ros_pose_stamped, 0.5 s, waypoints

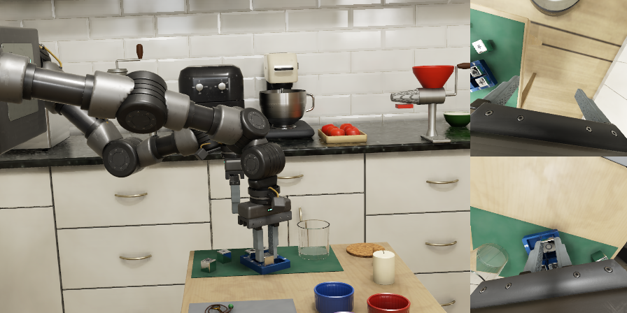R 678 -154 38, 0 0 -100, -87 -49 0, 24. L 619 84 96, 0 0 -100, 0 100 0, 110. Camera 598 -1442 496, 2 98 -18, 100 -2 -4
right_pose: {position: {x: 0.6782, y: -0.1538, z: 0.0380}, orientation: {x: -0.863, y: 0.505, z: -0.001, w: 0.002}}
right_gripper: {position: 0.0238}
left_pose: {position: {x: 0.6186, y: 0.0842, z: 0.0955}, orientation: {x: 0.000, y: -1.000, z: 0.000, w: 0.000}}
left_gripper: {position: 0.1100}

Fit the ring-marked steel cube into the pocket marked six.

right_pose: {position: {x: 0.6782, y: -0.1536, z: 0.0290}, orientation: {x: -0.863, y: 0.505, z: -0.001, w: 0.002}}
right_gripper: {position: 0.0000}
left_pose: {position: {x: 0.6187, y: 0.0842, z: 0.0955}, orientation: {x: 0.000, y: -1.000, z: 0.000, w: 0.000}}
